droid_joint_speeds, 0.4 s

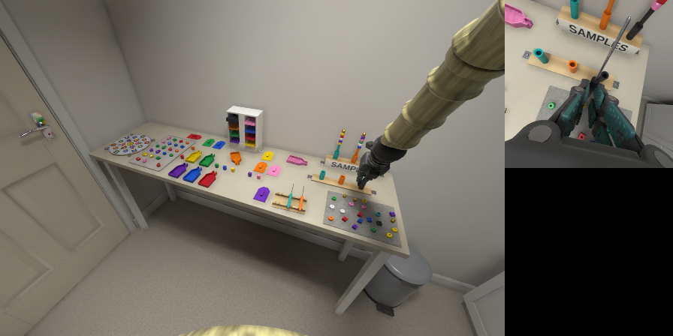R joints 142 5 -8 110 9 -2 -6, 807 -346 935, 48 -9 -87, -20 -98 -1, 11. Torso joints 594. Camera 136 12 1455, 78 11 -62, 14 -99 0

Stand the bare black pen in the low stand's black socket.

[-0.11, 0.17, 0.02, 0.08, -0.07, 0.86, -0.02, 1.00, 0.000]
